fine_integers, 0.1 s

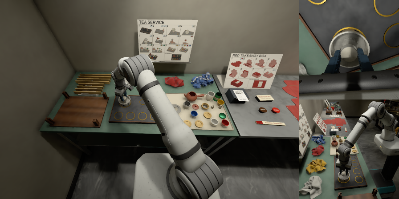R 601 365 80, 0 -1 -100, -94 35 0, 36. Base. Camera 0 152 806, 63 1 -78, 2 -100 0
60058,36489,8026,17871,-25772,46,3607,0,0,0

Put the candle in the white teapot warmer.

60027,36499,7245,17870,-25765,47,2796,21,0,0
